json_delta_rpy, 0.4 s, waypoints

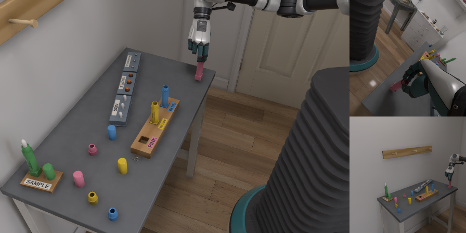R 402 -438 120, 0 0 -100, 25 97 0, 12, tips 15 32 124, 24 59 125, 6 59 125, -10 40 62, -21 40 56. Base. Camera 710 558 833, -15 -69 -71, -98 17 5

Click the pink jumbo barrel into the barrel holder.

{"arm": {"position": {"x": -0.1, "y": 0.1, "z": 12.1}, "rotation": {"roll": 0.1, "pitch": 0.4, "yaw": -0.5}, "grip": 0.00, "thumb": {"thumb_x": 0.1, "thumb_y": 5.7, "thumb_z": -1.0}, "index": {"index_x": -0.8, "index_y": -3.1, "index_z": -0.9}, "middle": {"middle_x": 0.2, "middle_y": -3.2, "middle_z": -1.2}, "ring": {"ring_x": 0.0, "ring_y": 1.1, "ring_z": -2.6}, "little": {"little_x": 0.5, "little_y": 1.1, "little_z": -2.6}}, "base": {"forward": 0.3, "left": 0.1, "turn_left": 0.0}}
